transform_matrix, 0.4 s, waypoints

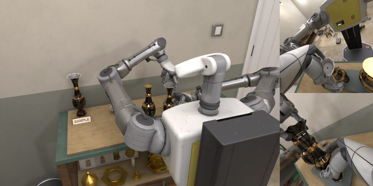R 532 -72 902, -31 87 -38, 94 34 0, 61, tips 12 10 134, 26 85 135, 8 89 135, -11 47 60. L 529 -65 1039, 1 -1 -100, 83 55 0, 36, tips 13 -16 134, 17 -86 135, 7 -49 68, -11 -47 60. Base. Camera -467 382 1593, 85 -23 -48, -28 -96 -3
right matrix: -0.126 0.941 -0.314 0.532 0.354 0.338 0.872 -0.072 0.927 -0.001 -0.376 0.902; gripper: 0.061; thumb: 0.012 0.010 0.134; index: 0.026 0.085 0.135; middle: 0.008 0.089 0.135; ring: -0.011 0.047 0.060
left matrix: -0.551 0.834 0.005 0.529 0.834 0.551 -0.007 -0.065 -0.009 0.000 -1.000 1.039; gripper: 0.036; thumb: 0.013 -0.016 0.134; index: 0.017 -0.086 0.135; middle: 0.007 -0.049 0.068; ring: -0.011 -0.047 0.060
base: 0.000 0.000 0.000

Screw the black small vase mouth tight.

right matrix: -0.128 0.941 -0.314 0.532 0.355 0.339 0.871 -0.072 0.926 0.000 -0.378 0.898; gripper: 0.047; thumb: 0.018 0.035 0.132; index: 0.024 0.072 0.133; middle: 0.007 0.077 0.133
left matrix: -0.489 0.873 0.003 0.528 0.873 0.489 0.003 -0.066 0.001 0.004 -1.000 1.041; gripper: 0.037; thumb: 0.013 -0.015 0.134; index: 0.017 -0.088 0.135; middle: 0.007 -0.048 0.067
